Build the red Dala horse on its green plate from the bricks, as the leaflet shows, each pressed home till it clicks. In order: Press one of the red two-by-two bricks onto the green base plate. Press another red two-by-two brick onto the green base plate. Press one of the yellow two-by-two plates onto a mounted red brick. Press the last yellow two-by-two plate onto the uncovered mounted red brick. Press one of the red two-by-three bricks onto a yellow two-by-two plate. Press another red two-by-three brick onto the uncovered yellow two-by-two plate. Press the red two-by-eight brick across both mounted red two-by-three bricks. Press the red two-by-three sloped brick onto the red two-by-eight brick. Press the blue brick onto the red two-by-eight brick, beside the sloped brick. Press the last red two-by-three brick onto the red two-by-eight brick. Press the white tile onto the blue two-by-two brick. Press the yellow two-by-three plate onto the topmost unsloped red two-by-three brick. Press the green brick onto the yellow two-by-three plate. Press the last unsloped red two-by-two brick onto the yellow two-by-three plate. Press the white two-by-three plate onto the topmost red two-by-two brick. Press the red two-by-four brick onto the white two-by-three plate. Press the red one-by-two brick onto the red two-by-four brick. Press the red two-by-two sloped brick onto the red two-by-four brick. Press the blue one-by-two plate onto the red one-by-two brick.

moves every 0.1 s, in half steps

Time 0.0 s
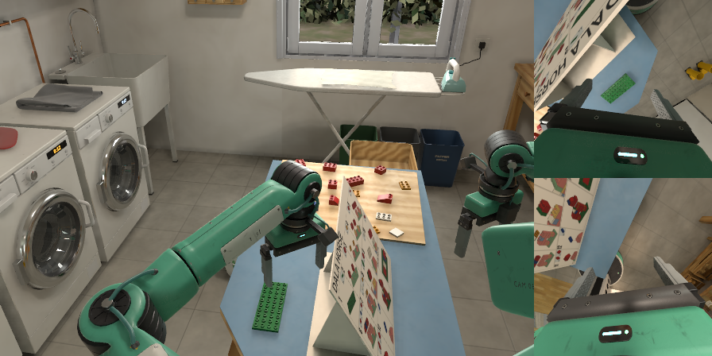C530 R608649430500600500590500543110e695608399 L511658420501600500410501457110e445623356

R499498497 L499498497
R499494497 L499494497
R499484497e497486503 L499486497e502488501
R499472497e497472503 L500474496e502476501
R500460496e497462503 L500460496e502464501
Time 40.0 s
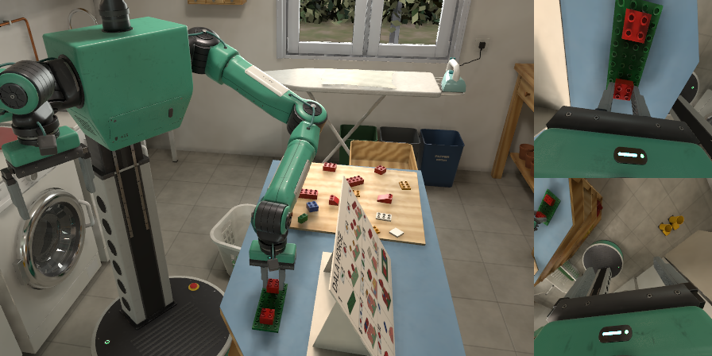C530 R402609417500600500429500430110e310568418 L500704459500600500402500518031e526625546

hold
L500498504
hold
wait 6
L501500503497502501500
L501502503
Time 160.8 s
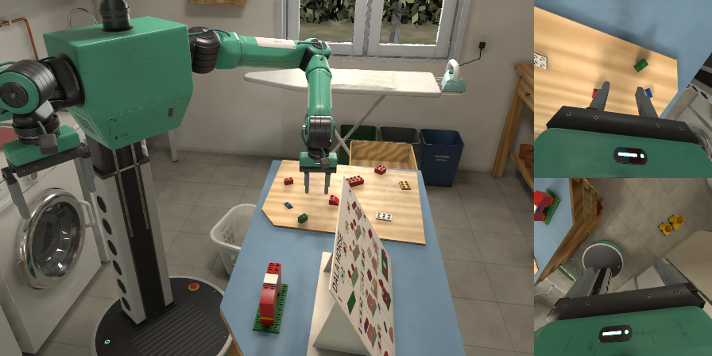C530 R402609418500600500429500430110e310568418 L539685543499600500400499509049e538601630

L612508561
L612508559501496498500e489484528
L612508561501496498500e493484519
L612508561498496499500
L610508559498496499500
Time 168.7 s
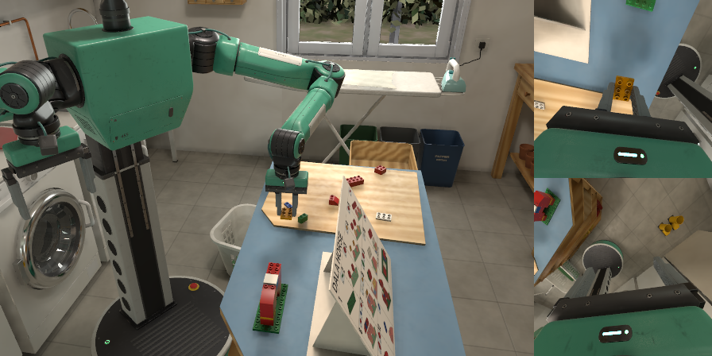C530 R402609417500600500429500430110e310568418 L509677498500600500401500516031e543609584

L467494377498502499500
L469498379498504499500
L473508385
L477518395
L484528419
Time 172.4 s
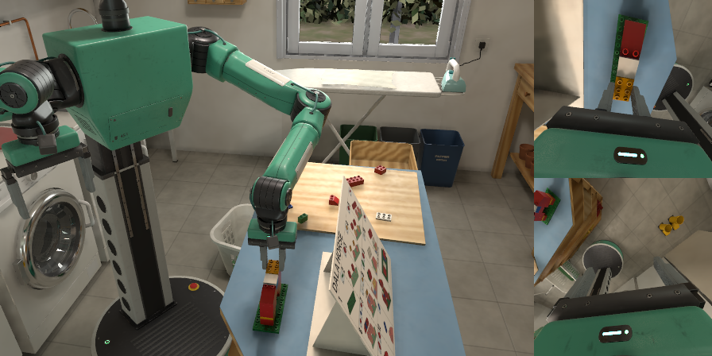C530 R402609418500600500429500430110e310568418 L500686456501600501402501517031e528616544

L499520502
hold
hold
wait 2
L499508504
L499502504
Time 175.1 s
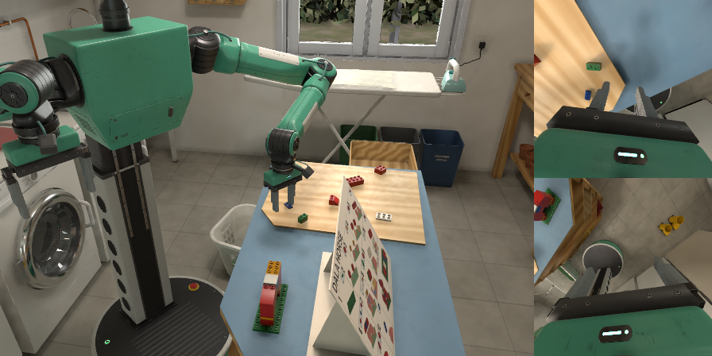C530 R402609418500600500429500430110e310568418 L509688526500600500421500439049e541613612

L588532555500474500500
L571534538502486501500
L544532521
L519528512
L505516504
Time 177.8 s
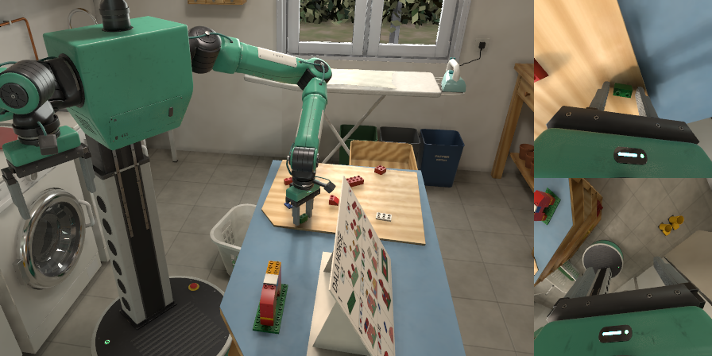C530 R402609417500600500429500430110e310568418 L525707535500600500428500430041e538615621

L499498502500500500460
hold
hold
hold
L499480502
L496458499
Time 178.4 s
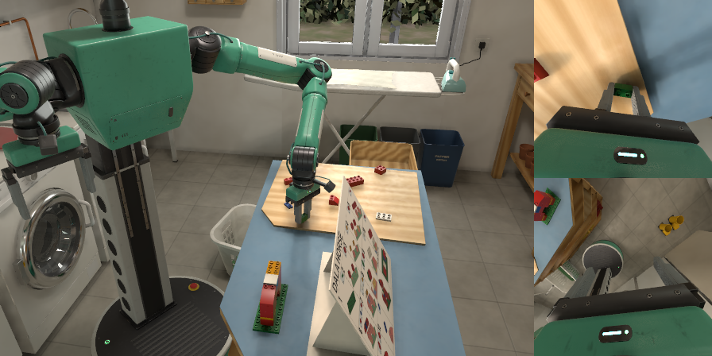C530 R402609417500600500429500430110e310568418 L525705535500600500428500430031e538615621

L483438487
L468430473e513482477
L443434448
L419444427
L413454414
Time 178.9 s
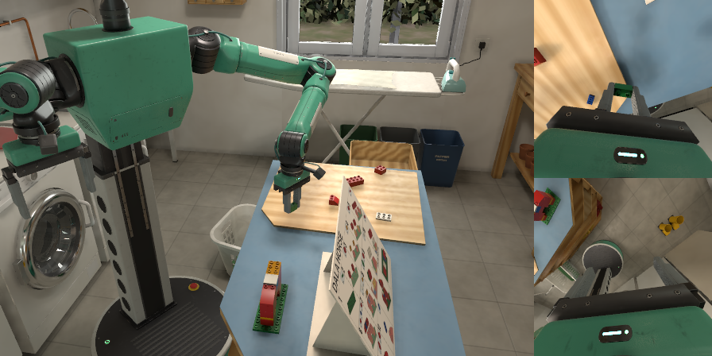C530 R402609418500600500429500430110e310568418 L513689525500600500428500430031e541614611

L420460406500504500500
L440464394500524500500e504512371
L461464383499544502500e499496367
L487466375499562502500
L505470374498572499500
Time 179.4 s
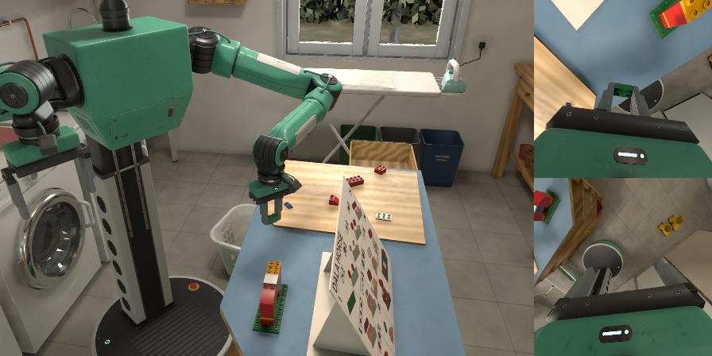C530 R402609417500600500429500430110e310568418 L499679495500600500411500454031e541615578

L511474374498576499500
L511480374498574499500
L505494380498564499500
L497510390498548499500
L491526415498528499500
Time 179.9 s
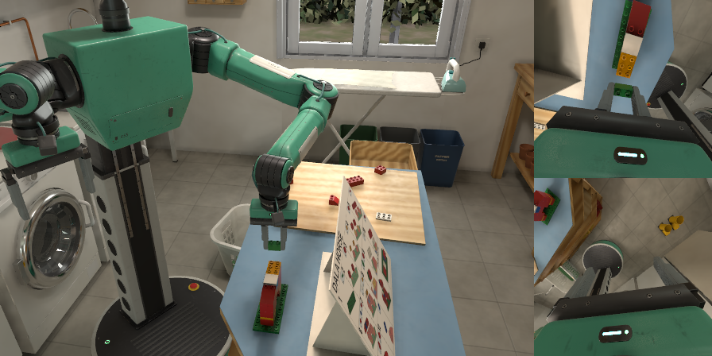C530 R402609417500600500429500430110e310568418 L500677461500600500401500513031e533611549

L492534441
L496530471
L500518489
L502508501
hold
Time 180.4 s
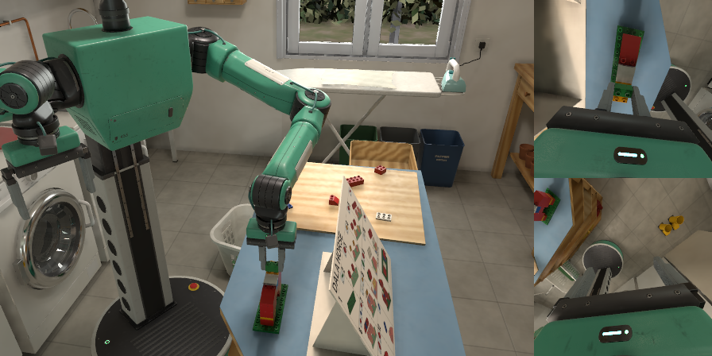C530 R402609417500600500429500430110e310568418 L499683452500600500402500518031e527614541

hold
hold
hold
hold
L502498505
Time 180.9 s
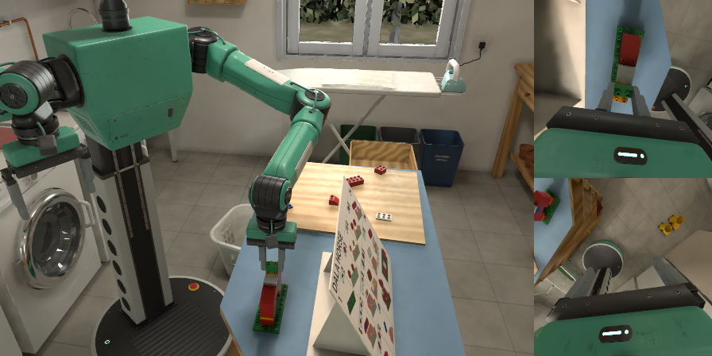C530 R402609417500600500429500430110e310568418 L499683452500600500402500518031e527614541

hold
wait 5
L499500504
L497500503
L497502501
hold
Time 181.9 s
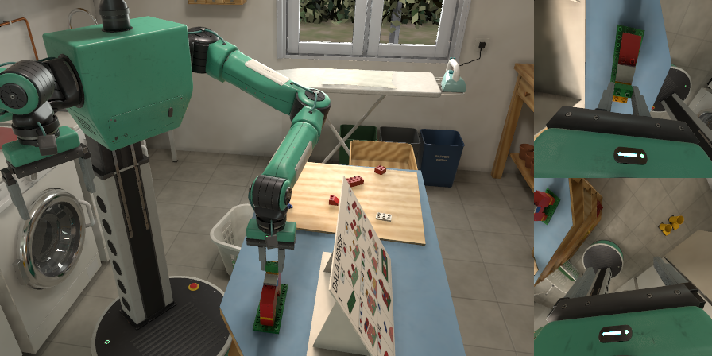C530 R402609417500600500429500430110e310568418 L499683452500600500402500517031e527614541

L500502504
L500504504
L499506504
L499510502
L499514502
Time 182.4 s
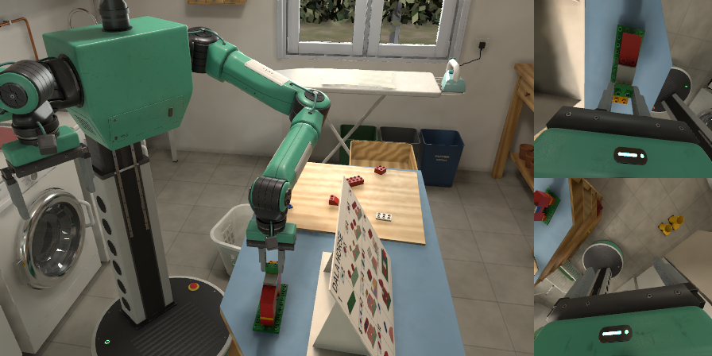C530 R402609417500600500429500430110e310568418 L499684452500600499402500517031e527615541

L499514502
L499514502
hold
hold
L499508502
L499502502
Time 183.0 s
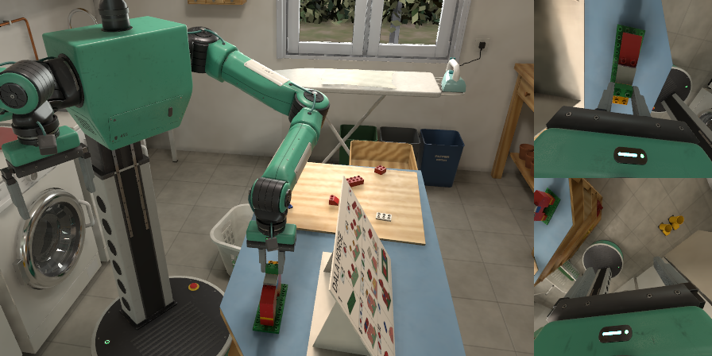C530 R402609417500600500429500430110e310568418 L499685452500600500402500517031e527615541

L499500502
L499498502500500500517
hold
hold
L500498504
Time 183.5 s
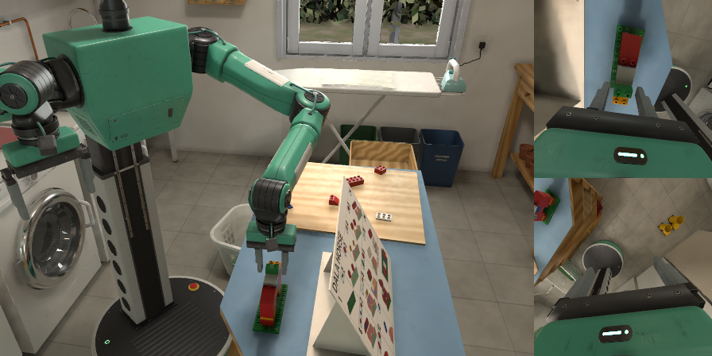C530 R402609417500600500429500430110e310568418 L499685452500600500402500518048e527615541

L500494504
L500480504
L501464509
L506458536
L513464569
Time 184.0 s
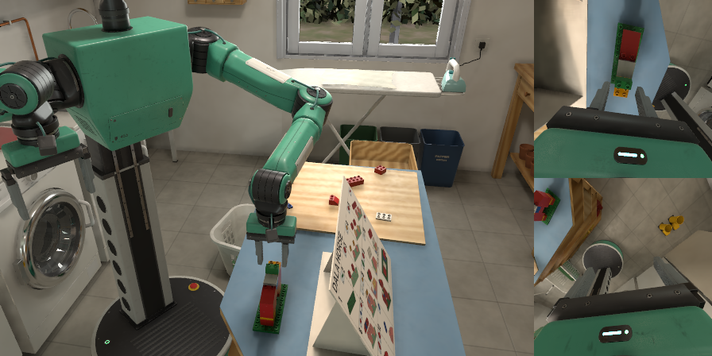C530 R402609417500600500429500430110e310568418 L499679455500600500402500518048e530612544

L520478600499504502500
L525492621499506502500
L529502628502508501500
L531504627502510501500
L532506625502512501500
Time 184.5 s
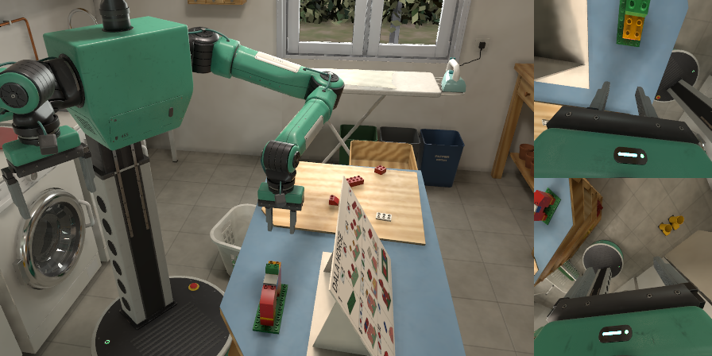C530 R402609417500600500429500430110e310568418 L506677485500600499403500523048e541610572

L534508626502512501500
L536508627502512501500
L541508624502514501500e505476622
L549510619502516501500e497474621
L560510612500516500500e489470620
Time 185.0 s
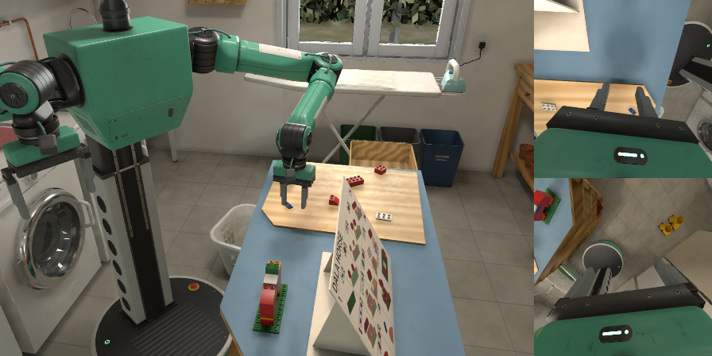C530 R402609417500600500429500430110e310568418 L516679515500600500406500534048e544605605

L571510606500516500500
L578510598502516501500
L582512595502516501500
L586512594502516501500
L587512593500516500500
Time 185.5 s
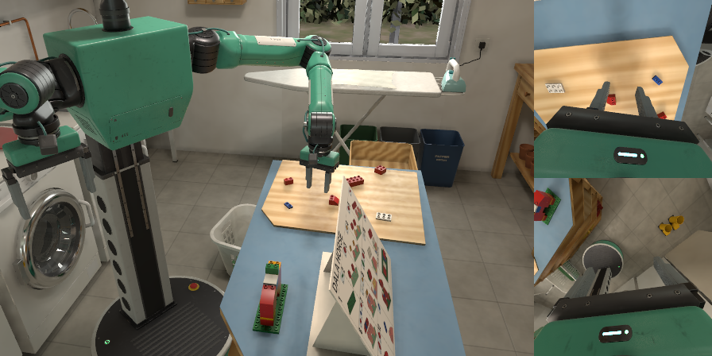C530 R402609417500600500429500430110e310568418 L536682542499600500412500548048e537598633

L587512593500516500500
L584512594500514500500
L585512592500514500500
L586512590501516498500
L585512592501514498500
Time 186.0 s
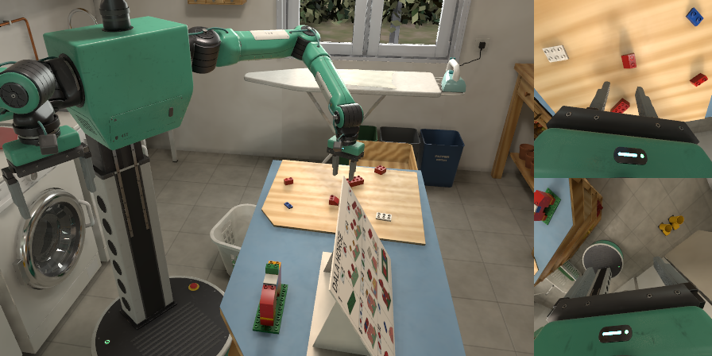C530 R402609418500600500429500430110e310568418 L563686569499600500421500561048e530593648

L585510592500512500500
L585510592500512500500
L585512592502512501500
L585512592501510498500
L585512592501508498500
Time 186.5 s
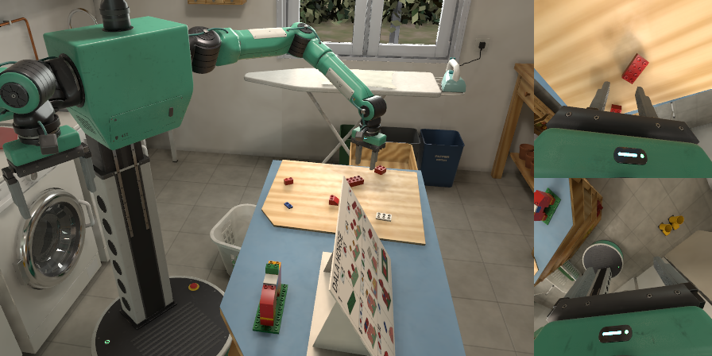C530 R402609418500600500429500430110e310568418 L587690593499600500428499569048e527592652

L582514589500506500500e510504485
L570520575
L554522557
L530526535
L512522513
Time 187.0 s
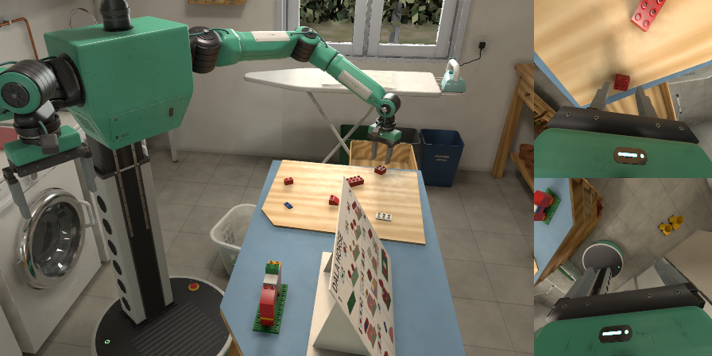C530 R403609418500600500429500430110e310568418 L604696611499600500430499571048e530595647

L502514505
hold
hold
hold
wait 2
L497496497
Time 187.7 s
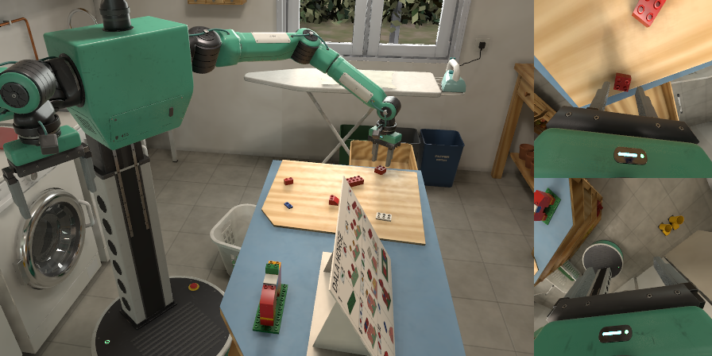C530 R402609418500600500429500430110e310568418 L604698612499600500430499571048e531596646

L495496496
hold
hold
hold
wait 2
L500508500501504498500
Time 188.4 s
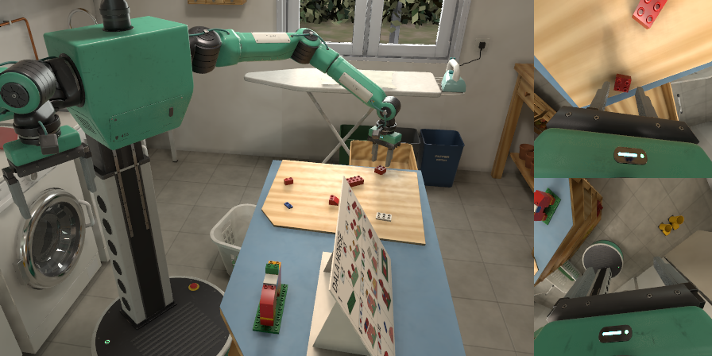C530 R402609418500600500429500430110e310568418 L604698611499600500430499571048e531596646

L501520503
L501528503500504500500
L501528503
L500524500
L497518501
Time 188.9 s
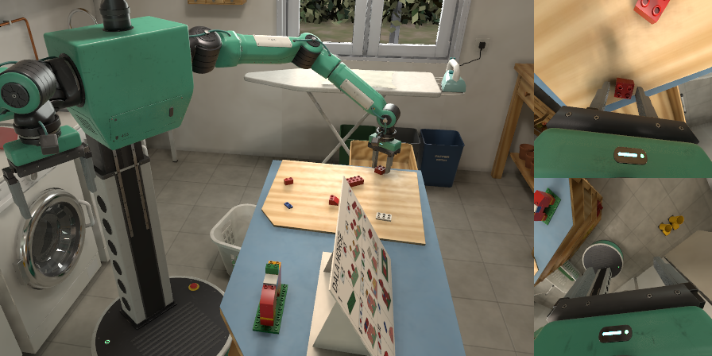C530 R403609418500600500429500430110e310568418 L605705611500600500432500573048e532599642

L497510501
L497504501
L498500499
hold
L498498499500500500460
